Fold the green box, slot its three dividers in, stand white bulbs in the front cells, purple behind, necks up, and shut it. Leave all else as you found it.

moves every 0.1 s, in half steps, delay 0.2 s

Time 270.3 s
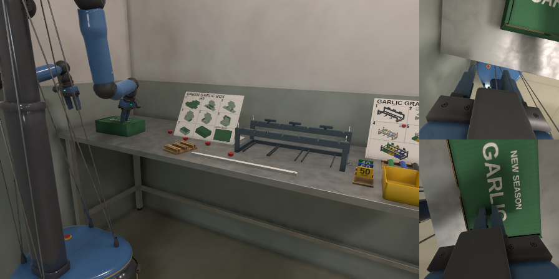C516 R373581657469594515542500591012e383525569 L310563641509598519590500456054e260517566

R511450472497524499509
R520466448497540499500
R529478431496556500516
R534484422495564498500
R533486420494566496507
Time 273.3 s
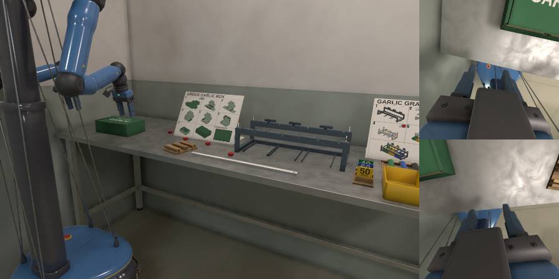C516 R396563601509598519590500457055e370516513 L310563641509598518590500456054e259517566

done
